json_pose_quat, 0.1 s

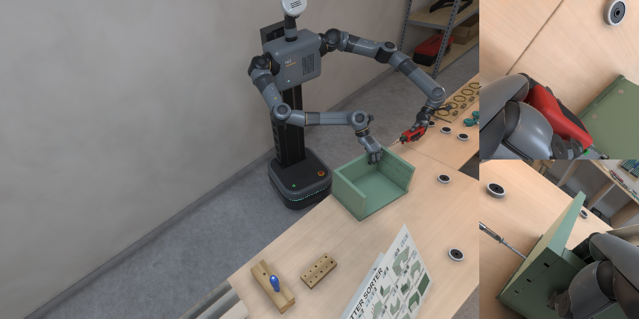R 644 79 119, 1 1 -100, 100 9 1, 9, tips 16 35 123, 25 61 124, 6 61 124, -14 61 121. L 618 321 133, 12 -99 0, -18 -2 98, 35, tips 27 -22 123, 26 -73 125, 6 -73 124, -14 -66 121. Base. Camera 1380 -683 1187, -71 13 -69, 36 91 -20
{"right": {"position": [0.644, 0.079, 0.119], "rotation": [0.002, 0.676, 0.737, 0.007], "gripper": 0.009, "thumb": [0.016, 0.035, 0.123], "index": [0.025, 0.061, 0.124], "middle": [0.006, 0.061, 0.124], "ring": [-0.014, 0.061, 0.121]}, "left": {"position": [0.618, 0.321, 0.133], "rotation": [0.698, 0.708, -0.022, 0.104], "gripper": 0.035, "thumb": [0.027, -0.022, 0.123], "index": [0.026, -0.073, 0.125], "middle": [0.006, -0.073, 0.124], "ring": [-0.014, -0.066, 0.121]}, "base": [0.000, 0.000, 0.000]}

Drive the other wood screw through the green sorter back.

{"right": {"position": [0.643, 0.079, 0.104], "rotation": [-0.003, 0.678, 0.735, 0.000], "gripper": 0.000, "thumb": [0.024, 0.078, 0.097], "index": [0.023, 0.036, 0.112], "middle": [0.006, 0.048, 0.118], "ring": [-0.013, 0.054, 0.119]}, "left": {"position": [0.622, 0.323, 0.129], "rotation": [0.698, 0.708, -0.020, 0.104], "gripper": 0.020, "thumb": [0.028, -0.067, 0.102], "index": [0.023, -0.041, 0.114], "middle": [0.006, -0.056, 0.117]}}
